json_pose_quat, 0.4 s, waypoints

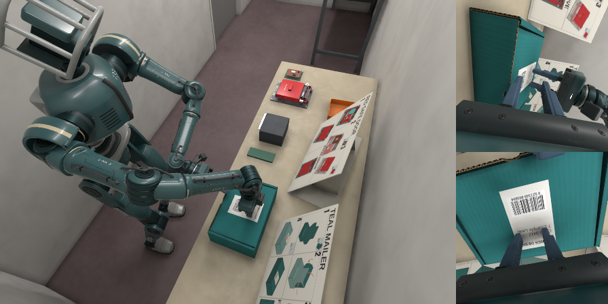R 616 -182 908, 4 -1 -100, 20 98 0, 36. L 514 -125 929, 92 -19 -34, 33 -7 94, 35. Base. Camera 670 -606 1833, -16 57 -80, 98 18 -6
{"right": {"position": [0.616, -0.182, 0.908], "rotation": [0.018, 0.098, 0.995, -0.004], "gripper": 0.036}, "left": {"position": [0.514, -0.125, 0.929], "rotation": [0.446, 0.636, 0.515, 0.363], "gripper": 0.035}, "base": [0.000, 0.000, 0.000]}

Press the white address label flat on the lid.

{"right": {"position": [0.584, -0.176, 0.905], "rotation": [0.018, 0.098, 0.995, -0.005]}, "left": {"position": [0.515, -0.031, 0.959], "rotation": [0.372, 0.682, 0.554, 0.300], "gripper": 0.050}}
